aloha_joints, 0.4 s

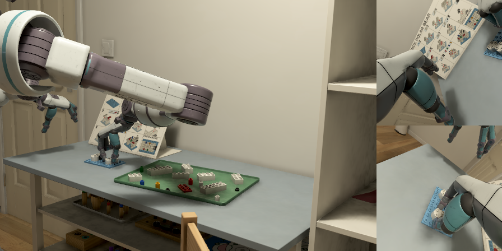R joints 88 53 -80 108 86 -48 -29, 637 -116 32, 0 1 -100, 24 97 1, 12, tips 22 36 153, 23 81 155, 9 56 78. L joints 77 52 -67 129 13 -74 40, 678 148 143, 40 26 -88, -84 48 -24, 119, tips 22 14 152, 30 -130 154, 6 -130 154. Torso joints 430. Camera -1048 -1081 567, 92 34 -20, 35 -94 3
[1.340, 0.907, -1.165, 2.258, 0.223, -1.287, 0.693, 1.00, 0.022, 0.014, 0.152, 0.030, -0.130, 0.154, 0.006, -0.130, 0.154, 1.537, 0.922, -1.403, 1.877, 1.506, -0.832, -0.514, 0.10, 0.022, 0.036, 0.153, 0.023, 0.081, 0.155, 0.009, 0.056, 0.078, 0.430]

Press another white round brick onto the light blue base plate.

[1.341, 0.906, -1.164, 2.254, 0.225, -1.285, 0.692, 1.00, 0.022, 0.014, 0.152, 0.030, -0.130, 0.154, 0.006, -0.130, 0.154, 1.532, 0.918, -1.403, 1.868, 1.505, -0.831, -0.519, 0.00, 0.024, 0.058, 0.146, 0.027, 0.059, 0.148, 0.009, 0.056, 0.078, 0.429]
